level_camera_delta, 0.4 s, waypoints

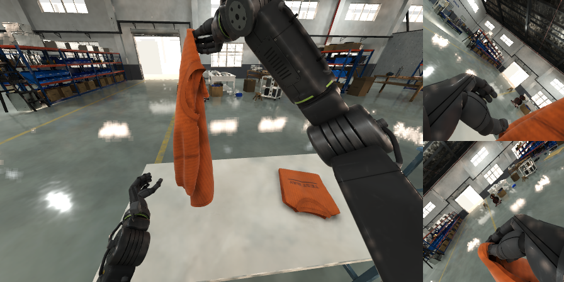R -51 -55 495, -91 15 39, 41 11 91, 0, tips 13 37 105, 19 46 107, 4 44 106, -10 38 102, -23 40 92. L -201 360 359, 43 0 91, 91 0 -43, 40, tips 13 -13 104, 18 -66 105, 3 -66 105, -10 -66 102, -23 -68 92. Base. Head -5 30. Camera 1590, 0 50 86, 100 0 0

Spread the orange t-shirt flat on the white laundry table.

R509502499483488511500t505539474i496475487m500487492r500501500l500500500 L500499500500500500501t500500500i500499500m500500500r500500500l500500500 B500500500
